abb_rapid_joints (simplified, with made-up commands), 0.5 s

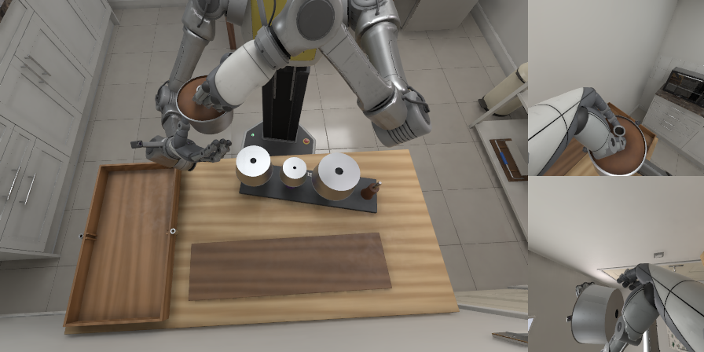R joints 26 32 -20 100 -15 49 -150, 555 -147 478, -45 45 77, 71 71 0, 104, tips 8 -17 129, 25 120 131, 7 120 132, -11 121 127. L joints 82 29 -30 115 73 -83 88, 541 -125 564, -26 -64 -72, -93 38 0, 9, tips 16 -32 134, 17 -66 135, 7 -49 67, -12 -46 60. Torso joints 811. Base. Camera 852 42 937, -38 -7 -92, -14 99 -1
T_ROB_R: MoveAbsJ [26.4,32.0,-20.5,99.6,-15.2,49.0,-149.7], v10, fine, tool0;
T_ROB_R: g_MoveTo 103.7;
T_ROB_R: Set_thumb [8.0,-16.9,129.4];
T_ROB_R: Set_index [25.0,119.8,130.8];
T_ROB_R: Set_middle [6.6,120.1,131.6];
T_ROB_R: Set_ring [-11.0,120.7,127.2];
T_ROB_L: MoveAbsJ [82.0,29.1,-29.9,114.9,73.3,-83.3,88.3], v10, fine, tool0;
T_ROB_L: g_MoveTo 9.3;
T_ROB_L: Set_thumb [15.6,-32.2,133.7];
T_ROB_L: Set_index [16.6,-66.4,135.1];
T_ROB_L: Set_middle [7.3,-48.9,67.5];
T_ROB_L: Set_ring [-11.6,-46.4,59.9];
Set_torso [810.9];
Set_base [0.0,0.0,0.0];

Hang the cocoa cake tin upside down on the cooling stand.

T_ROB_R: MoveAbsJ [27.2,31.9,-20.5,104.8,-16.8,43.3,-147.2], v80, fine, tool0;
T_ROB_R: Set_thumb [8.3,-16.8,129.5];
T_ROB_R: Set_index [25.1,119.5,130.3];
T_ROB_R: Set_middle [6.6,120.9,131.2];
T_ROB_R: Set_ring [-11.1,121.3,126.8];
T_ROB_L: MoveAbsJ [82.0,29.1,-29.9,114.9,73.4,-83.3,88.2], v10, fine, tool0;
T_ROB_L: g_MoveTo 0.0;
T_ROB_L: Set_thumb [16.9,-50.9,127.8];
T_ROB_L: Set_index [19.5,-48.5,128.4];
T_ROB_L: Set_middle [7.3,-48.7,68.2];
T_ROB_L: Set_ring [-11.6,-46.4,59.8];
